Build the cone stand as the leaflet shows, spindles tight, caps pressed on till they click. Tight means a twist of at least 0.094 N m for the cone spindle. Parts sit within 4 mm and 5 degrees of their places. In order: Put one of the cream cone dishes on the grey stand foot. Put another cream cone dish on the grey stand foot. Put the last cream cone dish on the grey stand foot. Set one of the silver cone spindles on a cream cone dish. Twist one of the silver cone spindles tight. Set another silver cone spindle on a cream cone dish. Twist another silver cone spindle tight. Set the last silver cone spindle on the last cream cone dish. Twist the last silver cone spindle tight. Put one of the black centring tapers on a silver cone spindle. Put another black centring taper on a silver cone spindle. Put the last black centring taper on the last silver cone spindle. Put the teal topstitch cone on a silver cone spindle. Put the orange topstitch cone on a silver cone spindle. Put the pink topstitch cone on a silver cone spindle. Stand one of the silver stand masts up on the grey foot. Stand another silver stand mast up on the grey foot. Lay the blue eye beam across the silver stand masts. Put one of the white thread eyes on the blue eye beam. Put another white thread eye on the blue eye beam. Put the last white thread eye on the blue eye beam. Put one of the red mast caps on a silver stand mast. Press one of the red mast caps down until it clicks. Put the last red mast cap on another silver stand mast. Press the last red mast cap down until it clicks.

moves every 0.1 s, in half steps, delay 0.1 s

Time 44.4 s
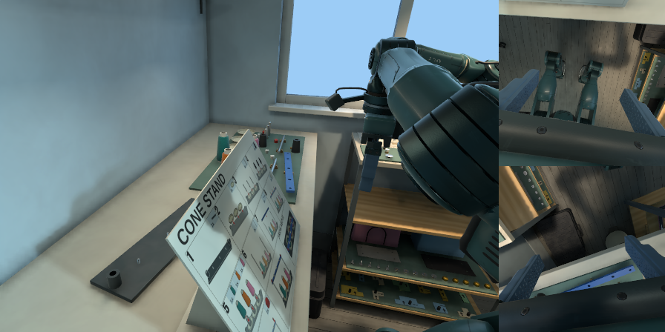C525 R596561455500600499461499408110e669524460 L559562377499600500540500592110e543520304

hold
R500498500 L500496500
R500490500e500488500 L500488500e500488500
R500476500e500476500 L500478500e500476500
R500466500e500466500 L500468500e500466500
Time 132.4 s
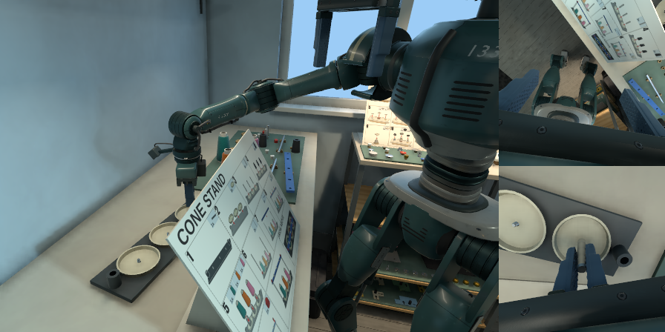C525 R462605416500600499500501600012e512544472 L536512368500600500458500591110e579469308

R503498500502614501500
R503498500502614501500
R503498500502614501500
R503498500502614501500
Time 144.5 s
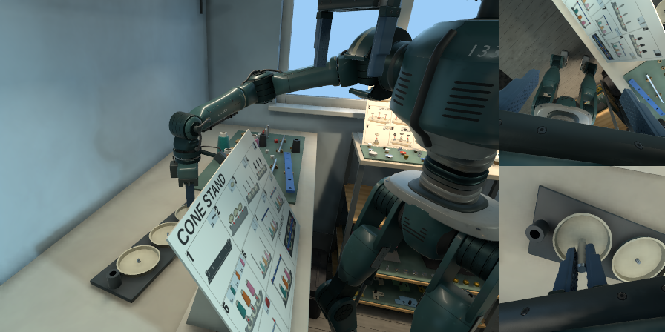C525 R462605416500600500505500400012e510537472 L536512368500600500458500591110e579469308

R500500500500608503500
R500500500502608501500
R500500500502610501500
R500500500500610503500
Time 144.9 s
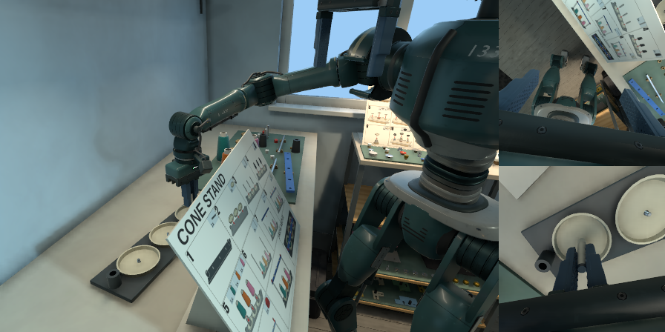C525 R462605416500600500432500427012e510539472 L536512368500600500458500591110e579469308

R502500501500610503500
R502500501500610500500
R502500501500610500500
R502500501500608503500
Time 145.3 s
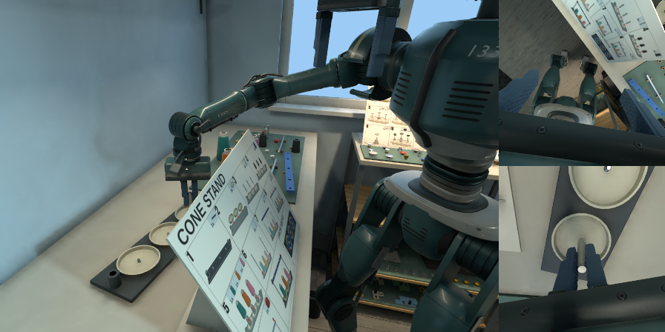C525 R462605416500600500401500489012e511540472 L536512368500600500458500591110e579469308

R502500501500610503500
R502500501499608502500
R502500501499608502500
R502498501500610503500
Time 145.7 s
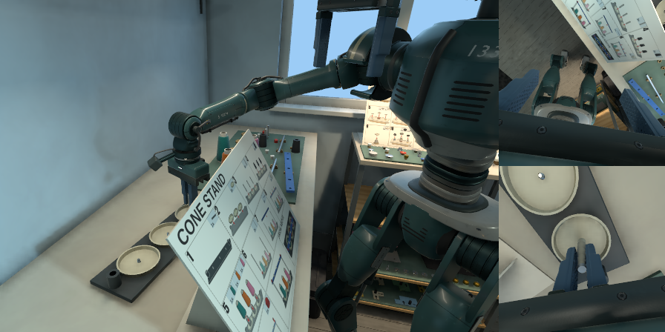C525 R462605416500600500430501572012e511542472 L536512368500600500458500591110e579469308

R502498501502610501500
R503498500502608501500
R503498500502608501500
R503498500502610501500
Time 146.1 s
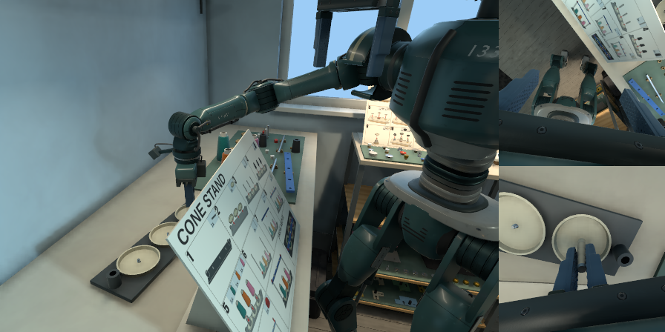C525 R462605416500600499503501600012e512544471 L536512368500600500458500591110e579469308

R503498500502610501500
R503498500502608501500
R503498500502608501500
R503498500502610501500
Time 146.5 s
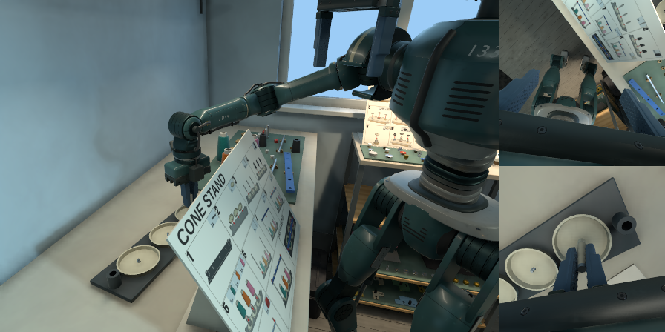C525 R462605416500600499574500567012e513547471 L536512368500600500458500591110e579469308

R503498500502610501500
R503498500500586500500
R502498501500544500500
hold
